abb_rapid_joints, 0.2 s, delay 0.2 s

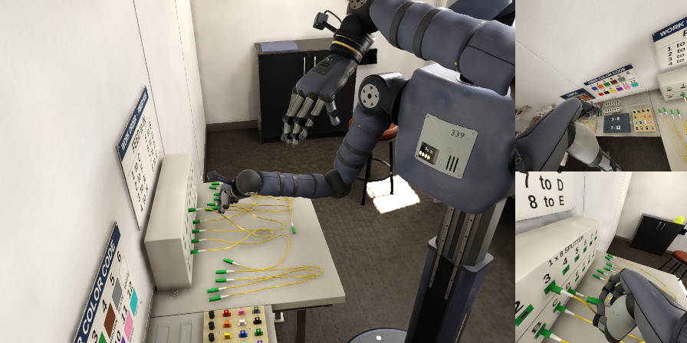R joints 7 14 13 101 -31 -95 104, 457 -512 1021, 38 -22 -90, -45 -89 2, 0, tips 17 36 106, 19 56 109, 7 45 63, -10 43 56, -22 41 51. L joints 129 5 -83 93 92 -97 88, 433 -85 1471, 0 0 -100, -100 0 0, 96, tips 15 12 123, 21 -106 124, 4 -106 125, -13 -107 122, -28 -104 102. Torso joints 911. Base. Camera 863 419 1787, -44 -73 -53, -84 54 -5
T_ROB_R: MoveAbsJ [6.7,14.4,13.3,100.9,-30.8,-95.4,104.5], vmax, fine, tool0;
T_ROB_R: g_MoveTo 0.0;
T_ROB_R: Set_thumb [17.1,35.8,106.2];
T_ROB_R: Set_index [18.6,55.7,108.7];
T_ROB_R: Set_middle [6.6,45.1,62.9];
T_ROB_R: Set_ring [-10.3,43.3,55.6];
T_ROB_R: Set_little [-21.8,41.5,51.0];
T_ROB_L: MoveAbsJ [128.5,5.5,-83.3,93.4,92.0,-96.7,88.2], vmax, fine, tool0;
T_ROB_L: g_MoveTo 96.0;
T_ROB_L: Set_thumb [15.1,12.0,123.1];
T_ROB_L: Set_index [21.1,-105.7,124.2];
T_ROB_L: Set_middle [4.0,-106.2,125.3];
T_ROB_L: Set_ring [-12.5,-106.9,121.6];
T_ROB_L: Set_little [-28.1,-104.4,102.2];
Set_torso [911.0];
Set_base [0.0,0.0,0.0];

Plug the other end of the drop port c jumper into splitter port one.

T_ROB_R: MoveAbsJ [16.9,7.8,4.6,94.5,-41.2,-103.3,109.4], vmax, fine, tool0;
T_ROB_R: Set_thumb [20.8,54.8,94.2];
T_ROB_R: Set_index [22.2,37.4,95.9];
T_ROB_R: Set_middle [6.7,44.9,62.7];
T_ROB_R: Set_ring [-10.5,42.8,55.6];
T_ROB_R: Set_little [-21.3,41.4,51.1];
T_ROB_L: MoveAbsJ [128.5,5.5,-83.4,93.6,92.0,-96.7,88.3], vmax, fine, tool0;
Set_base [0.1,0.0,0.0];
